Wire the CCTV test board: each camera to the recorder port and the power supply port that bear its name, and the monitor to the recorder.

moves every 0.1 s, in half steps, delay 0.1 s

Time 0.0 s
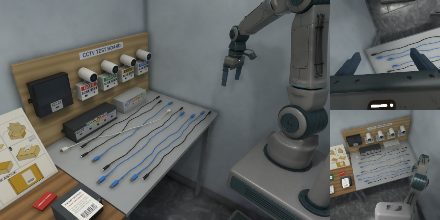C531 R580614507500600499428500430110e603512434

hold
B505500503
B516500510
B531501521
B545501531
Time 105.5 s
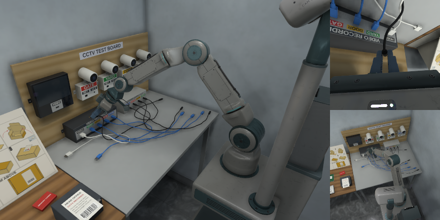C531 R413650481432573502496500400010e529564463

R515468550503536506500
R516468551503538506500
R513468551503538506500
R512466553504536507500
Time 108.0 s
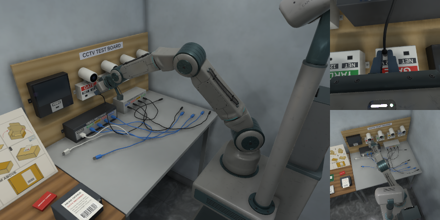C531 R411635510436564543443500418010e518566442

R483500514
R480500514
R484500512
R487500510
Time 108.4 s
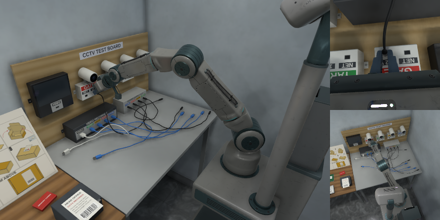C531 R410635511437565543443500418011e517568443

hold
hold
R494500506500500503500
R501500501499500501514
hold
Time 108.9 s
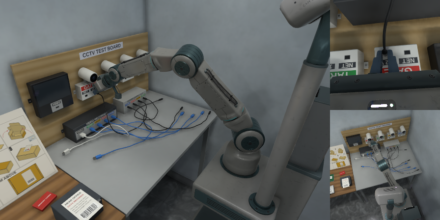C531 R410635511437565542444499417012e518567444

R501500501
hold
R504498496
R517488486
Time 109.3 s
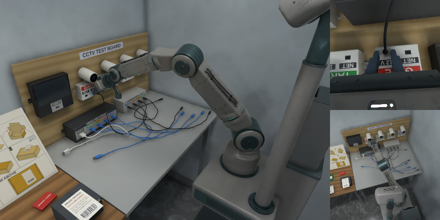C531 R410635511437565542443499418024e518567443

R527476474501498499500
R516470451499488496500
R494476431496476493503
R474498425494468491500
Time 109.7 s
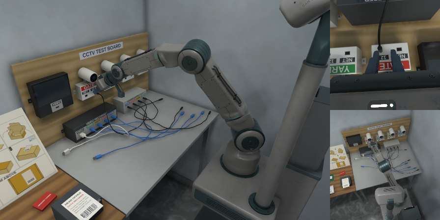C531 R413630503435566538449499414024e523563441

R462520423496466490504e493508521
R456538423497466489500e478520521
R453548420497464489503e471528525
R458556424496464490500e467534526
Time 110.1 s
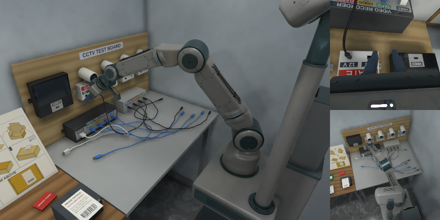C531 R404637483434573517476501403033e521565446

R459564426497464489503
R460568424497464489500
R460568424499466490500
R463570427500466489500
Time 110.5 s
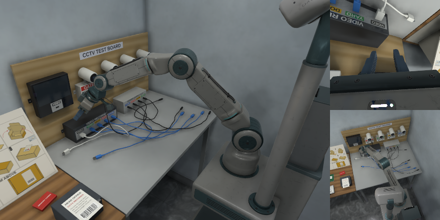C531 R396649469438578500499500400036e514572450

R466570430500464489500
R469568439502466490500
R475562449503470492500
R482552461502478493500
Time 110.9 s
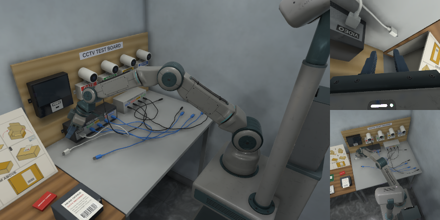C531 R388666453447583485527500404036e502589452

R490542481500488497500
R496522493
hold
R500498500500500500500
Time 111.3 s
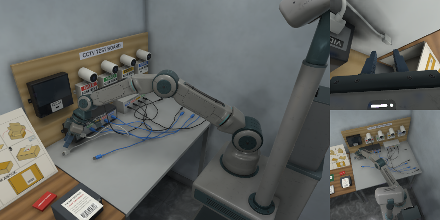C531 R387672450449584482533500405036e500594452

hold
hold
R500506500498500507500
R499514499496498513500
R500522500494498520500
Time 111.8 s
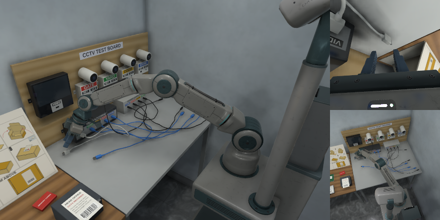C531 R387672450448583482533500406036e500593453

R499528499492498524500
R499534499491498522500
R499538499493498518500
R500534500496498513500
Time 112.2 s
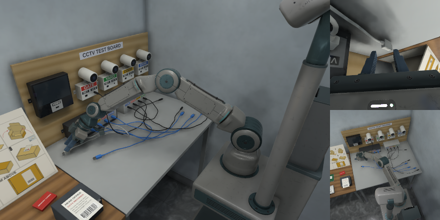C531 R386679450435572476535500406036e503597466

R500524500
R500514500
hold
hold
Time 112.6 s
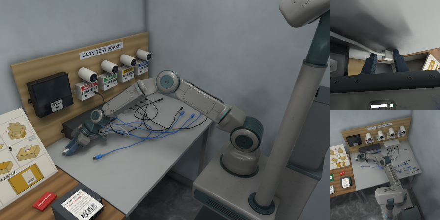C531 R386683450432568474535500406036e503599469

R500504500500500500464
hold
hold
hold
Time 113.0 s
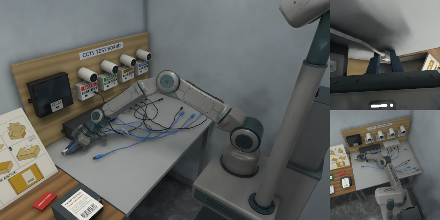C531 R386683449432568474536500407011e503600470

hold
hold
R499484501500502500500
R497462503497506500500
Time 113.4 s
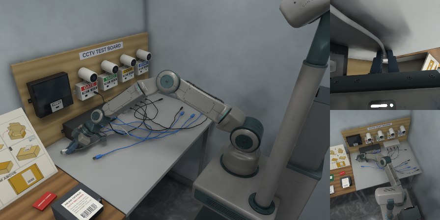C531 R386682450432568474535500406011e503599469

R500446503490514501500
R500448506482520504500
R500458508477524505500
R500466508477526505500
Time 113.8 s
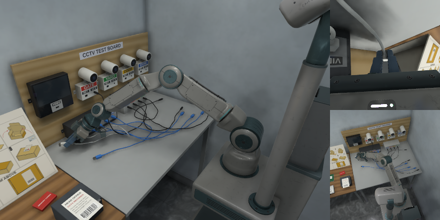C531 R386673451428565476524491403011e506594469

R501470507477526505500
R501472507474526505500
R500474508474526505500
R501476507476526507500
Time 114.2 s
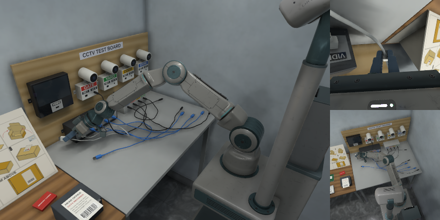C531 R386666452421558480505474404011e509590472

R501476507476524507500
R503478509474524508500
R504478507473524507500
R503478506473524507500
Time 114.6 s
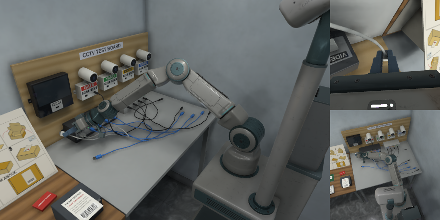C531 R387661454415550486489456411011e513591478

R503478506474522508500
R504478507473520509500e518530547
R504476507472520511500e517536550
R503474506470518509500e516538546
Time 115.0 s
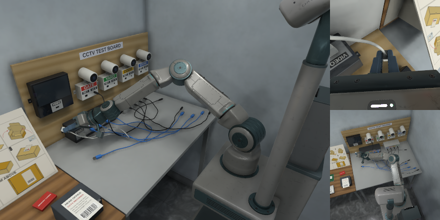C531 R387656455410543490478438425011e516594486

R504474504470516509500
R506476506470516512500
R506474506469514514500
R504474504469510514500
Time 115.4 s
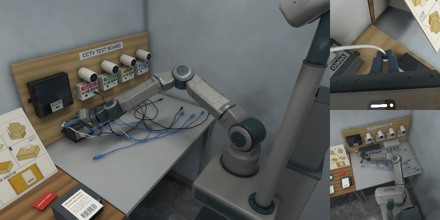C531 R388650457406533493476419447011e520606497

R504472504469508514500
R504474504469506514500
R503474503467502515500
R501472504467500515500
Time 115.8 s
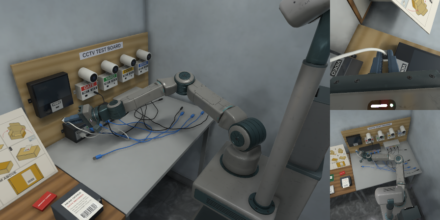C531 R389644457403523492481408466011e523614503

R498472507469496516500
R497474508470492518500
R488478514471488516500
R483480517474488514500
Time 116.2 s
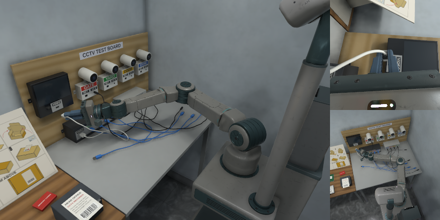C531 R389638459402508484493401489011e525630508

R476488518484490510500
R474494517491494506500
R483498511
R496498504
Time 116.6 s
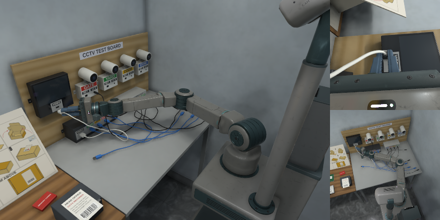C531 R383636463403501477500400500011e524639507

hold
hold
R500496506500506500500
R498490510499510501500
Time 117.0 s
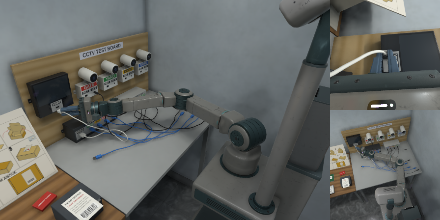C531 R383636463402501478500400500011e524639507

R496490510499510501500
R494494508500508500500
R493498507
R490498507
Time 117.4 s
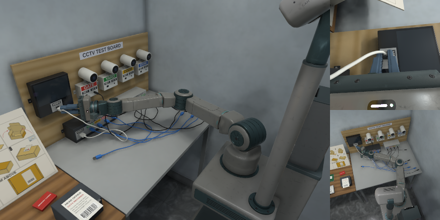C531 R382634466401500484500400500011e523639506

R486500511
R484500512
R486500511
hold
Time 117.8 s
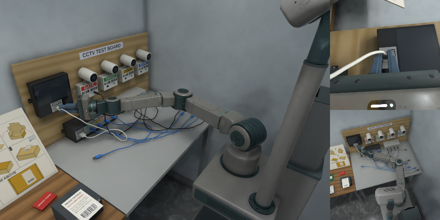C531 R381634467401500484500400500011e522638506

hold
R481500512
R477500517
R480500514
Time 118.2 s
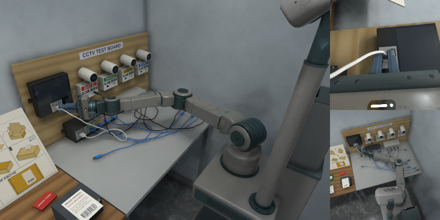C531 R380634467401500483500400500011e521638505

hold
hold
R491500505
R499500499501500501523
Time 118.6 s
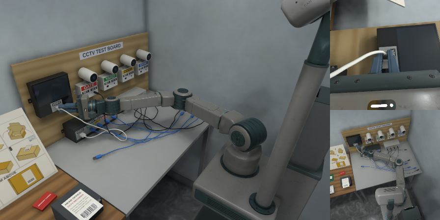C531 R380634467401500483500400500011e521638505

R501500499
hold
hold
R504498499e501506501
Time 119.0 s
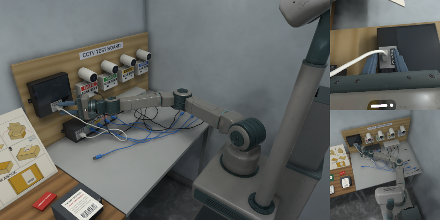C531 R380634467401500483500400499034e522638505

R524498499e515506513
R547494497501498499500e535490527
R557478493510490493500
R553468485519482488500
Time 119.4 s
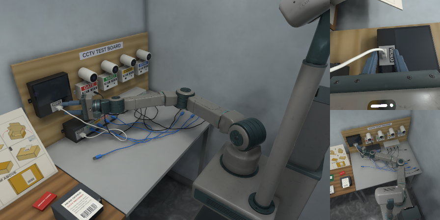C531 R388632466402502480498400496034e528633510

R544466482523476486500
R534476484523474486500
R527482482526476486500
R524488482527476488500
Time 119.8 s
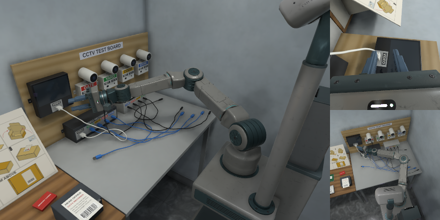C531 R396627463407515466492402480034e534612510

R522494479527476488500
R519500482527476488500
R519504479526476489500
R519508479527476491500
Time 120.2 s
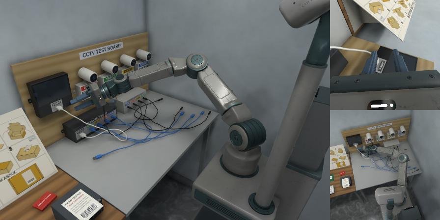C531 R401627458417533454489411456034e535589499

R519514479528476492500
R517518481528476492497
R517522481528476492497
R517524481528476495500
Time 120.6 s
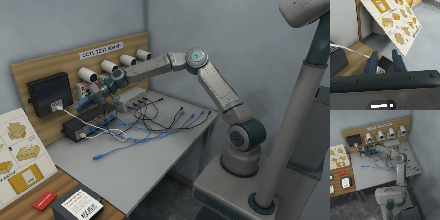C531 R405631454429548449494423437031e532582492

R519526479528476495500
R517530481528476495500
R517532481530478496500
R519536482530478499500
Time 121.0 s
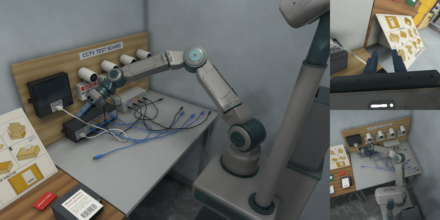C531 R409637449439561449505438421031e530579486

R520538483530476499500
R521542485530478499500
R523542483530478502500
R523544486531478503500
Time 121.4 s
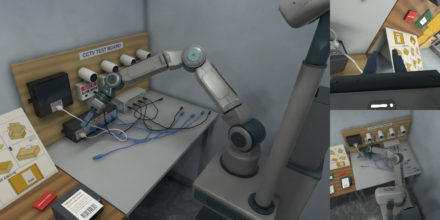C531 R414646446447571454520458412031e528577483

R523548489531478503500
R526550489530478505500
R527552491530478505500
R528554495528478506500
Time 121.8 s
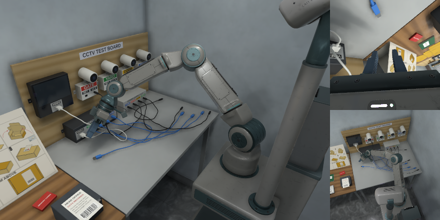C531 R418656444451578461534477409031e527576480

R528556495527480508500
R530556499525482506500
R521548499520486506500
R514538500513492504500
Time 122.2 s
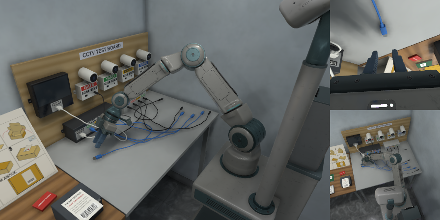C531 R425668443452583470548496413031e527574477

R507522502
hold
R500500500
hold
R500500500499498501500
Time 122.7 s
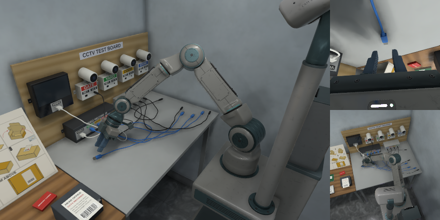C531 R426672443451583472550500414031e526574476

R500506500496498507500
R497512500493498513496
R497520500490498518500
R497528500485496522500
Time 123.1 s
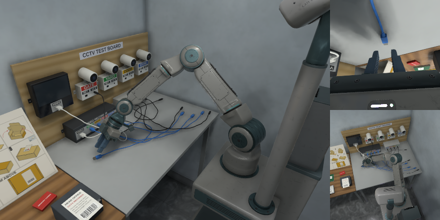C531 R425673443447578468552500414027e526577480

R497532500485496522500
R497536500487498521500
R499534496491498514500
R499528499
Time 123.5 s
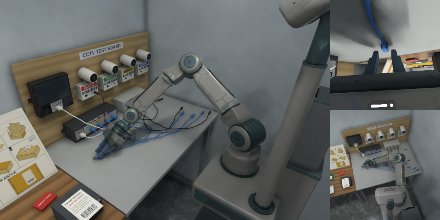C531 R425681443436565460553500415027e528589494

R500516500
hold
hold
hold
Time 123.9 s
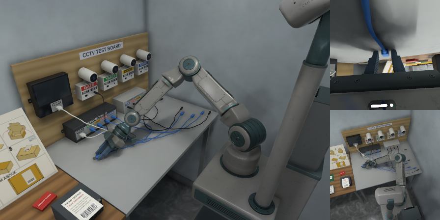C531 R425683443435564459554500416027e528594497

R500506500501500499473
hold
hold
hold
hold
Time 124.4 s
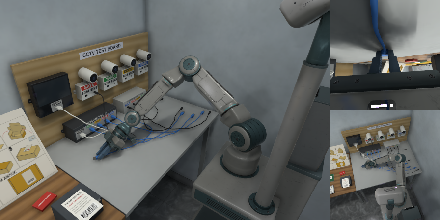C531 R425683442435564458554500416014e528594497

hold
R499484504
R500460506501504499500
R506428509503510494500
R510412516504520490500
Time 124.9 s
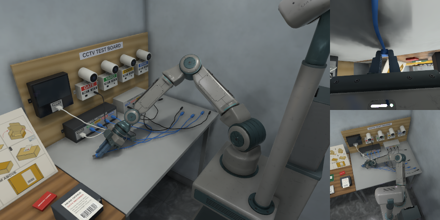C531 R425679443435564460553500415014e529590496

R509412524506528489500
R509418533506532489500
R506428538504534490500
R504434541503536492500
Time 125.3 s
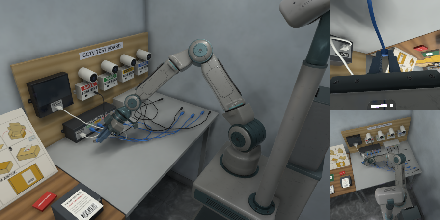C531 R427661448434571475536500407014e536569479

R499440545500536494500
R498446549500536497500
R493452554501538499500
R489456552500538500500
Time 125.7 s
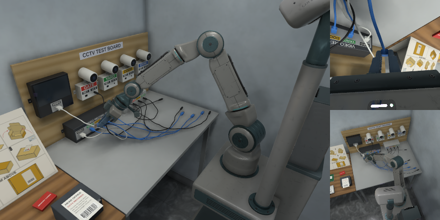C531 R427648458433574493509500400014e540557462

R488460554500536503500
R486468558501536504500
R481472560503536506500
R475478563504536507500
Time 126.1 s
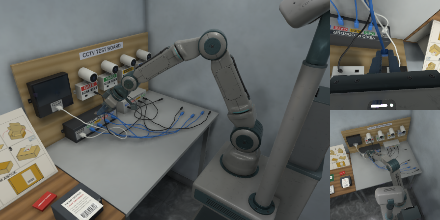C531 R424638472433573515478499402014e538554446

R470486567503536509500
R465492570504534510500
R455498571507530510500
R451502567508526509500
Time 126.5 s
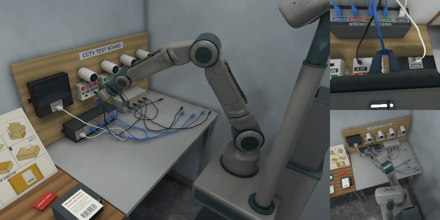C531 R418636485434569531456499410014e530557439

R455506552506518506500
R465506533503508503500
R481502518
hold
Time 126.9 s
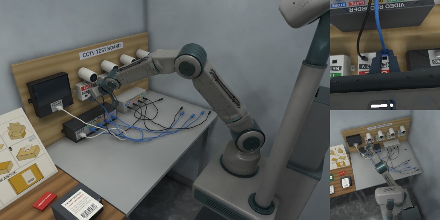C531 R407636496437564543444500417014e518566436

hold
hold
hold
R501500501
R500498503
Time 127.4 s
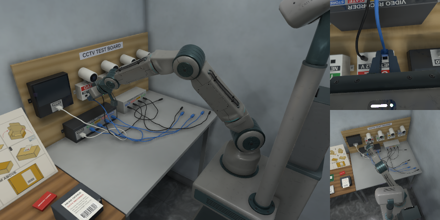C531 R407636496436564543444500417014e518566436

R499496504
R496494507499502501500
R493496507
R491498506
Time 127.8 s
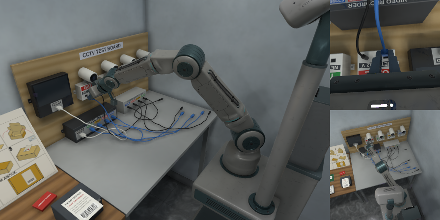C531 R407636497436564543444500417014e518566437

R491498506
R490498507
R488500511
R487502512
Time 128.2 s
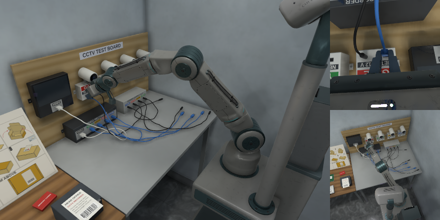C531 R404635499436564543444499417014e516568439

R484502512
R483502514
R478502515
R480502517
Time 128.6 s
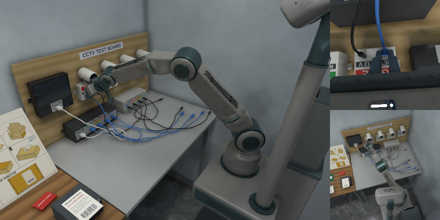C531 R403635500437565543444500417014e515570440

hold
hold
R493500507501500501500
R500500500500500500514
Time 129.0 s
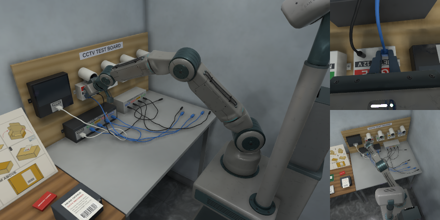C531 R402635500437566542444500417014e515570441

R503500500
hold
hold
R503498497
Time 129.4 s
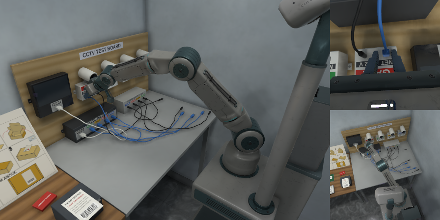C531 R403635501437566542444500417028e515569441

R517486489
R538476482500504500500
R569474494499514499500
R589480511497524497500
